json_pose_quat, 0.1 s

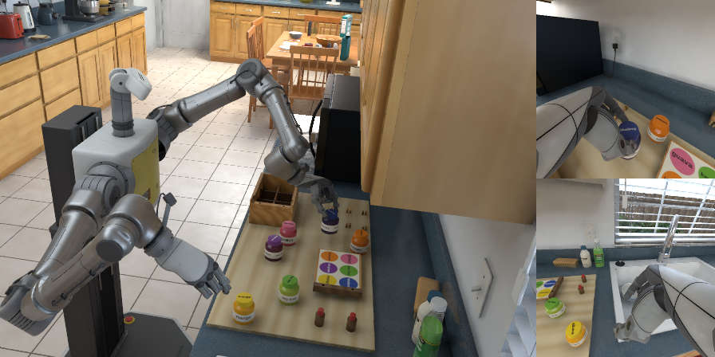R 488 -540 223, 24 44 -86, 88 -47 0, 31, tips 13 18 134, 17 83 135, 7 47 81, -11 43 72. L 720 13 120, 49 -33 -81, -56 -83 0, 20, tips 14 -25 134, 17 -75 135, 7 -47 73, -11 -44 65. Base. Camera 706 -1369 907, -12 89 -45, 98 16 6
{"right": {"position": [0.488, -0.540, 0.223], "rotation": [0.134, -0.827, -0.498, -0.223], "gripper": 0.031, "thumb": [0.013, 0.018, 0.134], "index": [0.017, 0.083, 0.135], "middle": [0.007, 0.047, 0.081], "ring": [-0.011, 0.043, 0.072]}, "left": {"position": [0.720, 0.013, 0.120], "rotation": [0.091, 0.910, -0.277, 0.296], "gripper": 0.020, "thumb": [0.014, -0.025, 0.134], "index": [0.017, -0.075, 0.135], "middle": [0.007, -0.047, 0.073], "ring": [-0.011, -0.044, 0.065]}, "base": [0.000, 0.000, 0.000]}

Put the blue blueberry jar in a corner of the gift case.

{"right": {"position": [0.487, -0.540, 0.224], "rotation": [0.133, -0.827, -0.498, -0.223], "middle": [0.007, 0.046, 0.080]}, "left": {"position": [0.691, 0.027, 0.160], "rotation": [0.094, 0.906, -0.289, 0.294], "gripper": 0.005, "thumb": [0.016, -0.045, 0.129], "index": [0.019, -0.056, 0.130], "middle": [0.007, -0.047, 0.070], "ring": [-0.011, -0.045, 0.062]}}
